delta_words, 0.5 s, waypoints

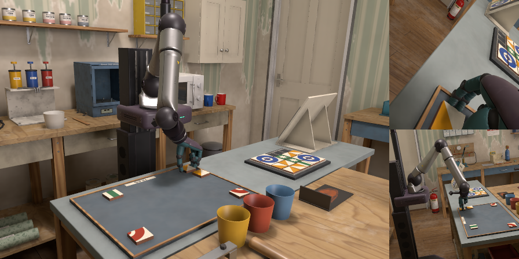R -14 429 1119, 0 100 1, 73 -1 68, 43, tips 15 16 124, 23 74 125, 7 74 125, -10 40 63, -21 40 57. Base. Camera 1311, 1 24 97, 100 -3 0

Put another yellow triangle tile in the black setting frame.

R right 46 up 37 away 26 tipaway 1 close 15t501513499i500495500m500494499r500501494l500501496 B500500500
